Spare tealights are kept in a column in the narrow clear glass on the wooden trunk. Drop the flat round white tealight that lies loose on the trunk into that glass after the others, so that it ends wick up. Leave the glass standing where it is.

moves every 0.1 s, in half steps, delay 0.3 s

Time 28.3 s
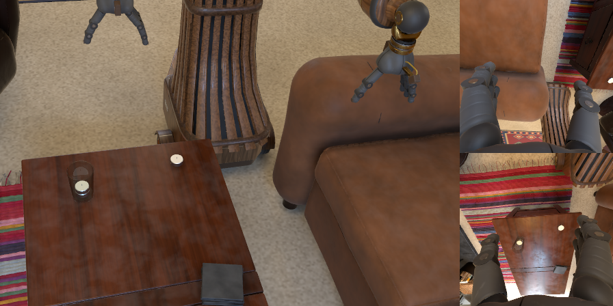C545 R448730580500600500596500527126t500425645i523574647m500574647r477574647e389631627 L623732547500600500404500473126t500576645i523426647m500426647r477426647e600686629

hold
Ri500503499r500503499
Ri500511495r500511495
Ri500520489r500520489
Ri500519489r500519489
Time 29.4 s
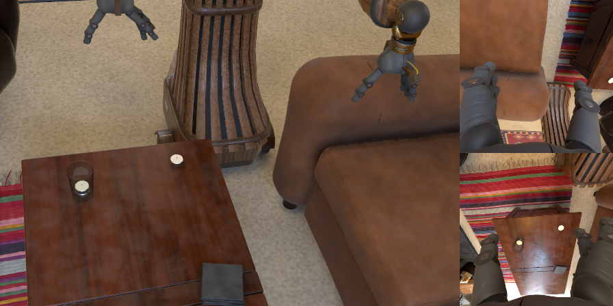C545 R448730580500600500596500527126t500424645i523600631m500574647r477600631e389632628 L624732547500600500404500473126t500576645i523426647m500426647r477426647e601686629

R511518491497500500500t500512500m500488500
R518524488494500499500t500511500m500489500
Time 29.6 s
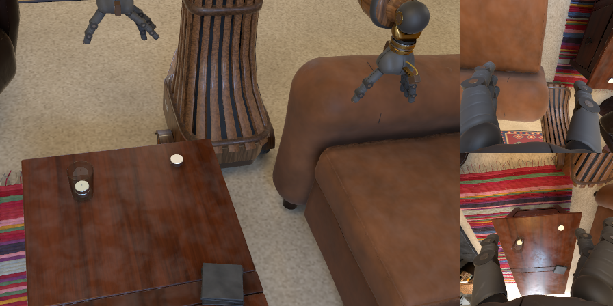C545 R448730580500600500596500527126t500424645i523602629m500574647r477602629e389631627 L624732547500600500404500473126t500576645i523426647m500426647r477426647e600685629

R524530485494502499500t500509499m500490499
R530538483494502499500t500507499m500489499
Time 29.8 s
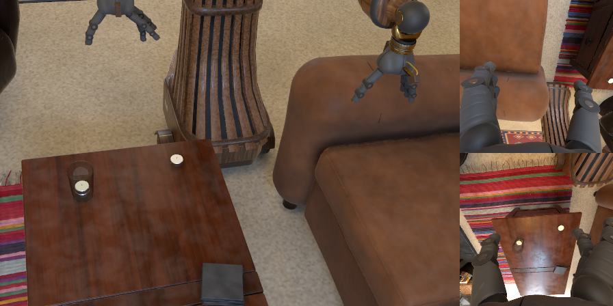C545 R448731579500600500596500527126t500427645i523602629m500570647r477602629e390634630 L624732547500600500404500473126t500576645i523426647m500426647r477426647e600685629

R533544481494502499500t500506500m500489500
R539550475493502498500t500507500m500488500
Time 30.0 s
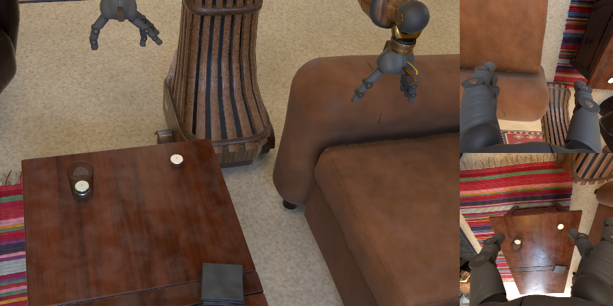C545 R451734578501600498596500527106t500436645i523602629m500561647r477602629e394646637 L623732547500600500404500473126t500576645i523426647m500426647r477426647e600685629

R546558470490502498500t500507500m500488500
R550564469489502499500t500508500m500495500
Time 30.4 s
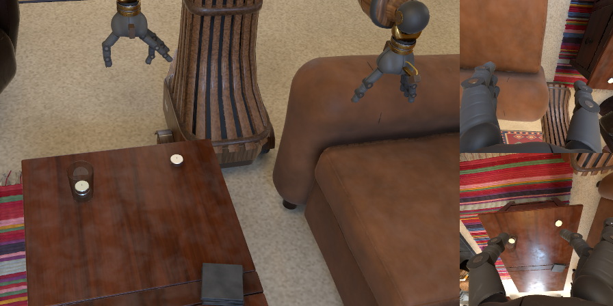C545 R458743573502600494597500526088t500443645i523602629m500548647r477602629e413670649 L624732547500600500404500473126t500576645i523426647m500426647r477426647e600685629

R555570466487502497500t500509500
R553570467489502496500t500502500i500499501m500492500r500499501
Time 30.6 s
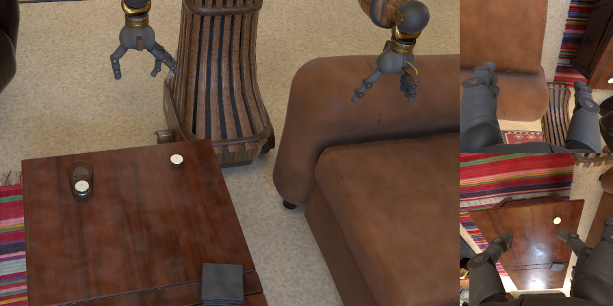C545 R465752569503599489597500525077t500448645i523602629m500542647r477602629e426680652 L623732547500600500404500473126t500576645i523426647m500426647r477426647e600686629

R553572467490502498500t500511499i500496503m500476496r500496503
R553572467487502497500t500503500i500501500m500501500r500501500
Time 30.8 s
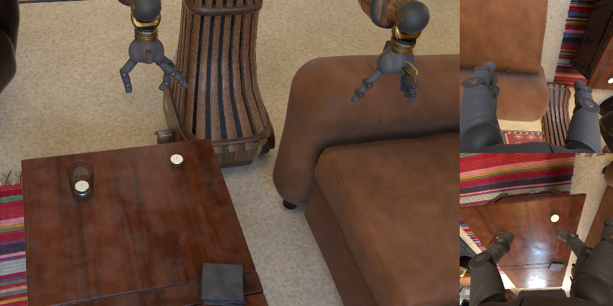C545 R471760565503599485597500524070t500453645i523602629m500541647r477602629e438687653 L624732547500600500404500473126t500576645i523426647m500426647r477426647e600686629

R553572467487502497500
R548574471489502499500t500499500
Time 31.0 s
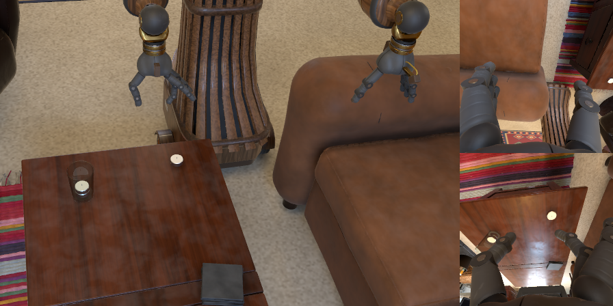C545 R477769561504598482597500523064t500455645i523602630m500537647r477602630e448691652 L623732547500600500404500473126t500576645i523426647m500426647r477426647e600686629

R542580473487502497500
R535578479489502496500
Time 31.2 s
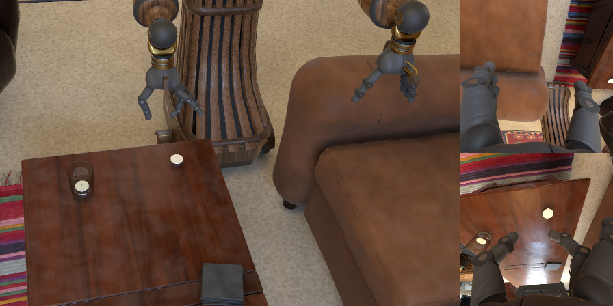C545 R483777557505597477597500523054t500459645i523602630m500531646r477602630e457693650 L623732547500600500404500473126t500576645i523426647m500426647r477426647e600686629

R523572487490502498500
R512558493493502498500
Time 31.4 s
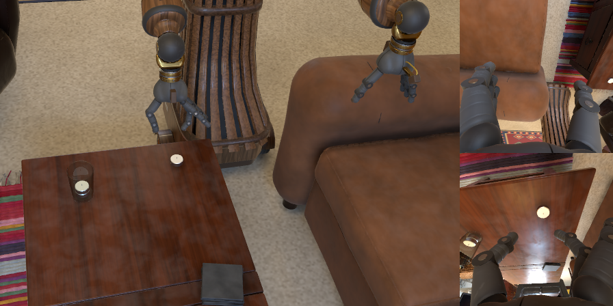C545 R489786554505596473598501522062t500459645i523603629m500539647r477603629e464695646 L624732547500600500404500473126t500576645i523426647m500426647r477426647e600686629

R503540497496500498500
R500522500497500500500
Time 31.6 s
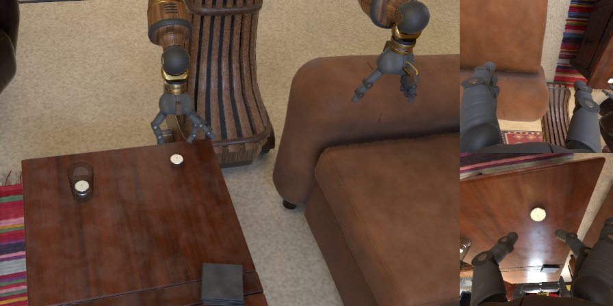C545 R493794551507595470598500521063t500459645i523603629m500540647r477603629e469696642 L623732547500600500404500473126t500576645i523426647m500426647r477426647e600686629

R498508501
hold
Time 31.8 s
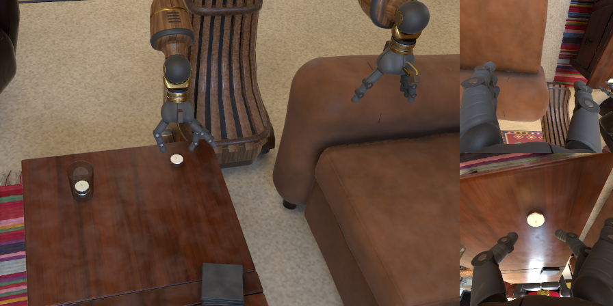C545 R494800551507594468598500521064t500459645i523603629m500540647r477603629e472696638 L624732547500600500404500473126t500576645i523426647m500426647r477426647e600686629

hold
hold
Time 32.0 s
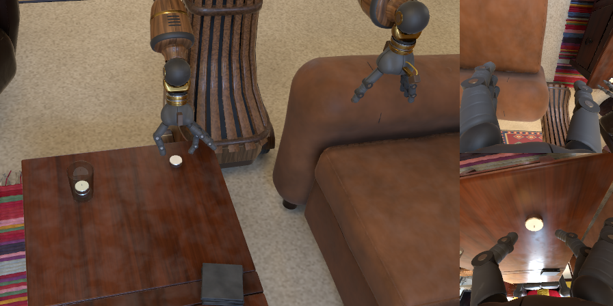C545 R494802551507594467598500521064t500459645i523603629m500540647r477603629e472696637 L623732547500600500404500473126t500576645i523426647m500426647r477426647e600686629

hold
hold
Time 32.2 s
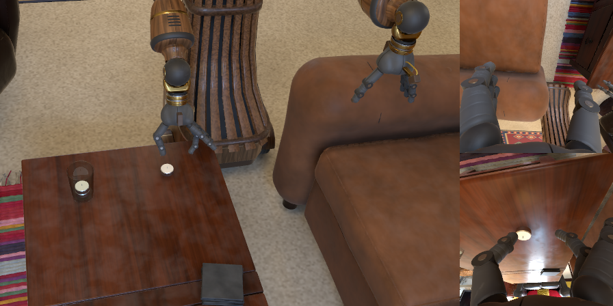C545 R494802551507594467598500521064t500459645i523603629m500540647r477603629e472696637 L624732547500600500404500473126t500576645i523426647m500426647r477426647e600686629

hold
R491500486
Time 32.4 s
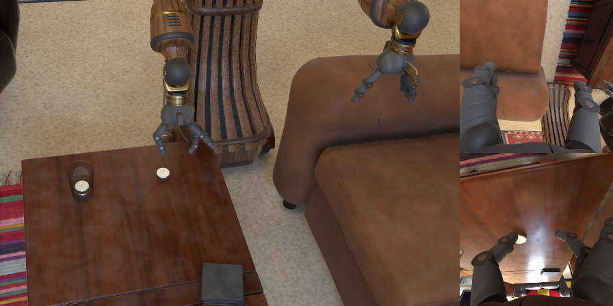C545 R494802551507594467598500521064t500459645i523603629m500540647r477603629e472696637 L624732547500600500404500473126t500576645i523426647m500426647r477426647e600686629

R484502471
R479502458
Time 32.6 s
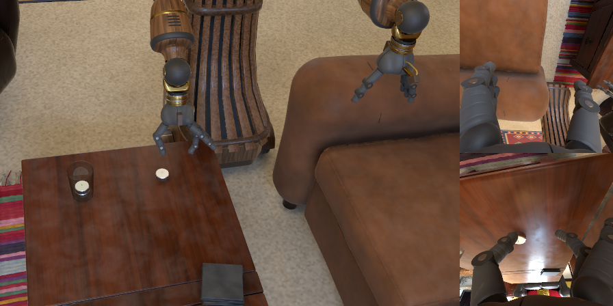C545 R494802551507594467598500521064t500459645i523603629m500540647r477603629e472696637 L624732547500600500404500473126t500576645i523426647m500426647r477426647e600686629

R475502453
R473502452
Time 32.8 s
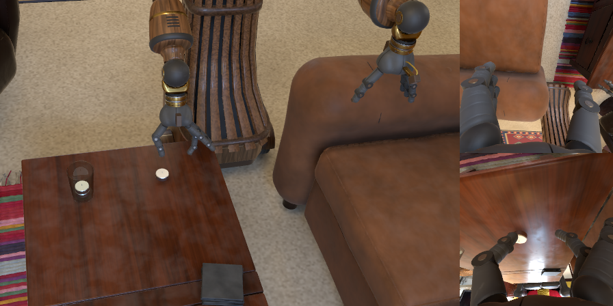C545 R493802550507594467598500521064t500459645i523603629m500540647r477603629e472696636 L624732547500600500404500473126t500576645i523426647m500426647r477426647e600686629

R474502456
R481500467
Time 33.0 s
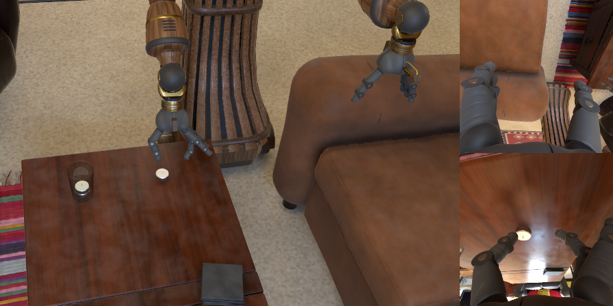C545 R490803544507594467598500521064t500459645i523603629m500540647r477603629e471696631 L624732547500600500404500473126t500576645i523426647m500426647r477426647e600686629

R488500479
R492500491499500498500
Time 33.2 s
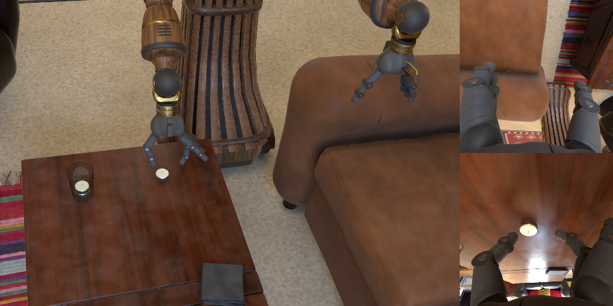C545 R487803539507594467598500521064t500459645i523603629m500540647r477603629e470695625 L624732547500600500404500473126t500576645i523426647m500426647r477426647e600686629

hold
R500500500500500500500
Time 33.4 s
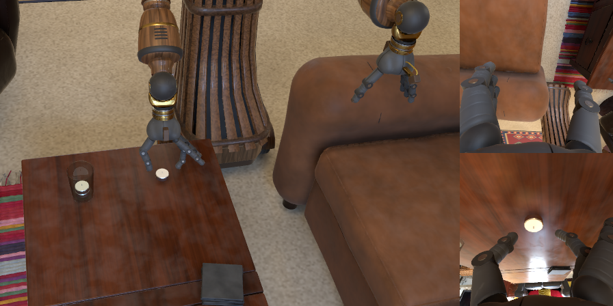C545 R485803535507594467598500521064t500459645i523603629m500540647r477603629e469694621 L623732547500600500404500473126t500576645i523426647m500426647r477426647e600686629

hold
R501502502t500504500m500496500
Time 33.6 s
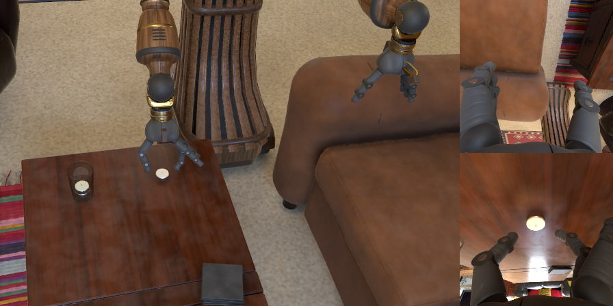C545 R485803535507594466598500521064t500459645i523603629m500540647r477603629e469694620 L624732547500600500404500473126t500576645i523426647m500426647r477426647e600686629

R501518504t500512500m500488500
R501534504t500512500m500488500
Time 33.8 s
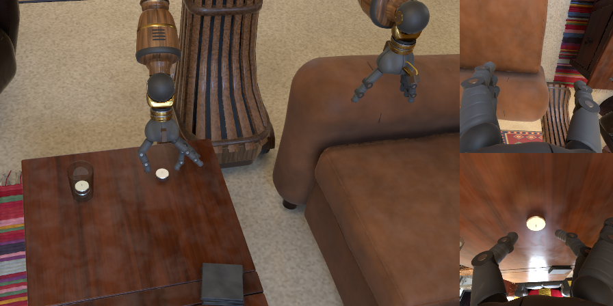C545 R484803535507594466598500521064t500459645i523603629m500540647r477603629e469694620 L623732547500600500404500473126t500576645i523426647m500426647r477426647e600686629

R503530503501500502500t500512500m500488500
R501520502t500503500m500498500
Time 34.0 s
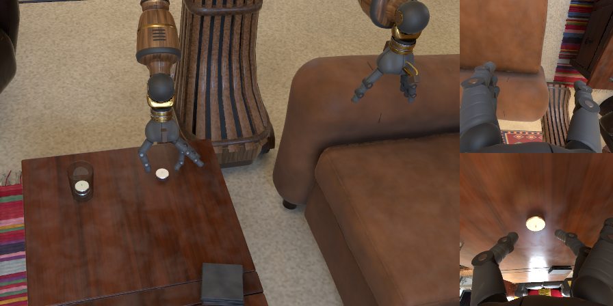C545 R485804535507594466598500521060t500460645i523603629m500538647r477603629e469694619 L624732547500600500404500473126t500576645i523426647m500426647r477426647e600685629

R500510500t500505499i500498502m500493499r500498502
Rt500504500i500499500m500496500r500499500
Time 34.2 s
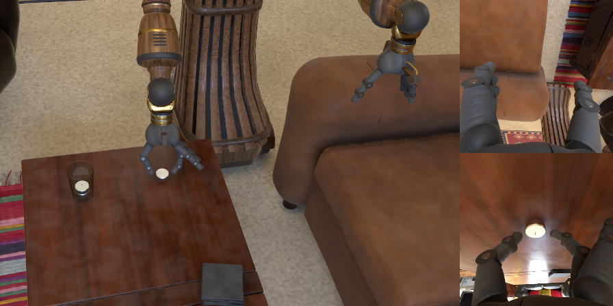C545 R485808535507594467598500521044t500468645i523603629m500530647r477603629e471693616 L623732547500600500404500473126t500576645i523426647m500426647r477426647e600686629

Rt500505500m500495500
Rt500501500m500499500
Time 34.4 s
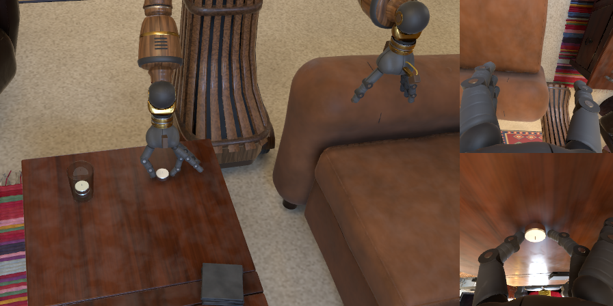C545 R485810535507594467598500521038t500471645i523603629m500527647r477603629e472693613 L624732547500600500404500473126t500576645i523426647m500426647r477426647e600686629

Rt500503499i500502498m500494498r500502498
Rt500506498i500501500m500489497r500501500
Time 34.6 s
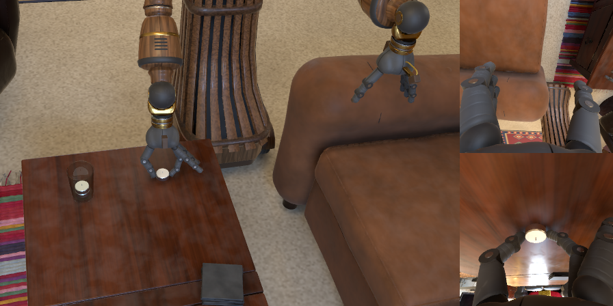C545 R485810535507594467598500521034t500473645i523601631m500524647r477601631e472692612 L623732547500600500404500473126t500576645i523426647m500426647r477426647e600685629

Rt500509497i500497503m500487496r500497503
Ri500494504r500494504
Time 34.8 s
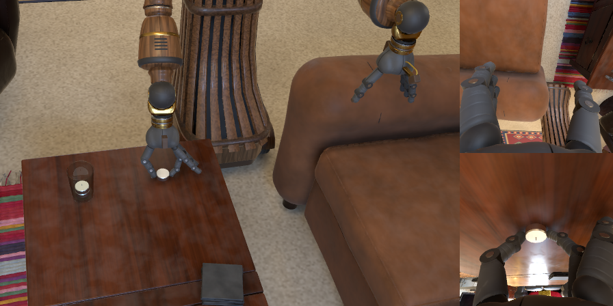C545 R485810535507594467598500521033t500473645i523598633m500524647r477598633e472692612 L623732547500600500404500473126t500576645i523426647m500426647r477426647e600685629

R499496498t500509497i500494505m500487496r500494505
R493484498t500509498i500493505r500493505
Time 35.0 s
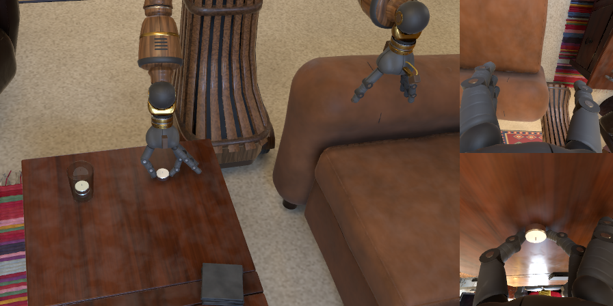C545 R485810535507594467598500521032t500473645i523598633m500523646r477598633e472692612 L624732547500600500404500473126t500576645i523426647m500426647r477426647e600685629

R486466496i500493504r500493504
R478448492i500495503r500495503
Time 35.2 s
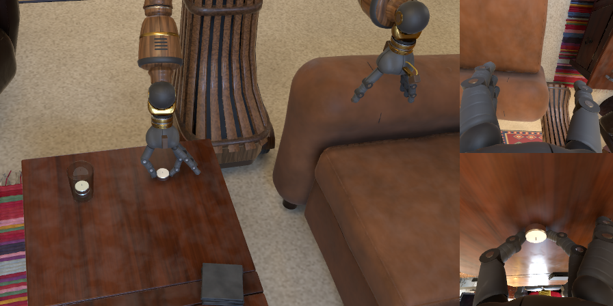C545 R485810535507594467598500521031t500474645i523595635m500523646r477595635e472692612 L623732547500600500404500473126t500576645i523426647m500426647r477426647e600686629

R471432487i500495503r500495503
R465422485499500498500i500494503r500494503
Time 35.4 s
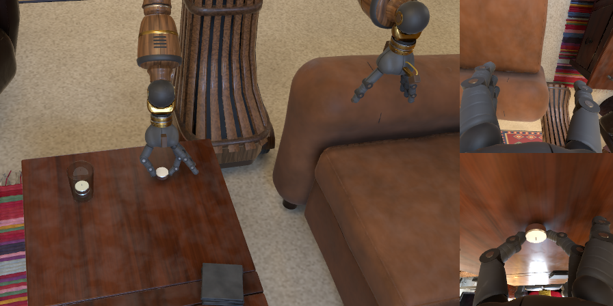C545 R484808535507594467598500521031t500474645i523591639m500523646r477591639e471693614 L624733547500600500404500473126t500576645i523426647m500426647r477426647e600685629

R458418483
R445424478
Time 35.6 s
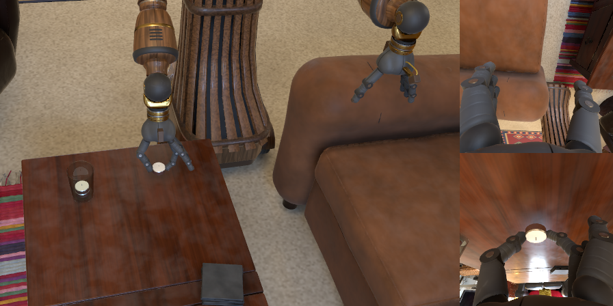C545 R482803534507594467598500521031t500474645i523587641m500523646r477587641e468694619 L624732547500600500404500473126t500576645i523426647m500426647r477426647e600685629

R432436471i500496502r500496502
R420456465
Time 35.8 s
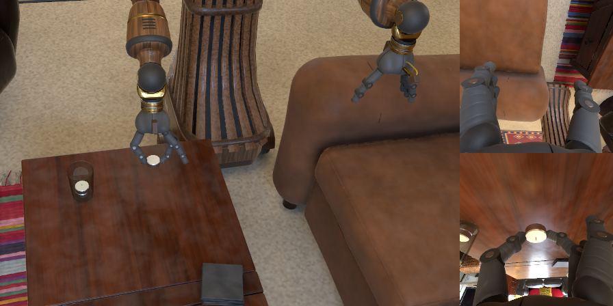C545 R477792532507594466598500521031t500474645i523583643m500523646r477583643e462694624 L624732547500600500404500473126t500576645i523426647m500426647r477426647e600685629

R413474463
R410488463
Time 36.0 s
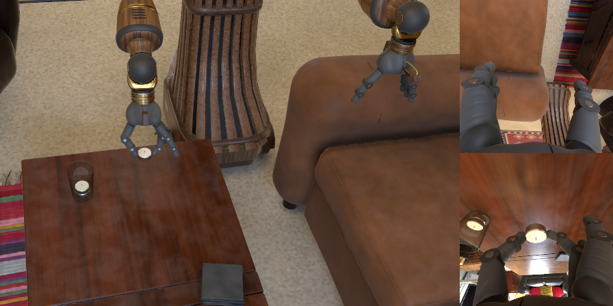C545 R470784529507594466598500521031t500474645i523581644m500523646r477581644e456693626 L624732547500600500404500473126t500576645i523426647m500426647r477426647e600685629

R411496461
R416502463
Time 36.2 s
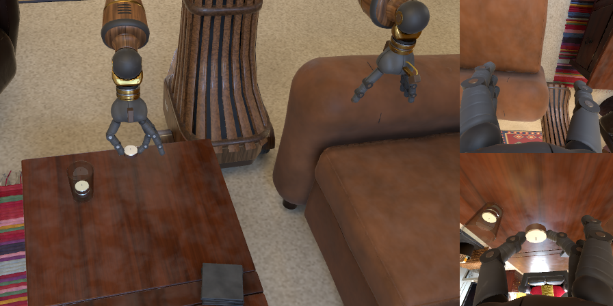C545 R464780526507594466598500521031t500474645i523579645m500523646r477579645e449691624 L624732547500600500404500473126t500576645i523426647m500426647r477426647e600685629

R425506468
R440512474
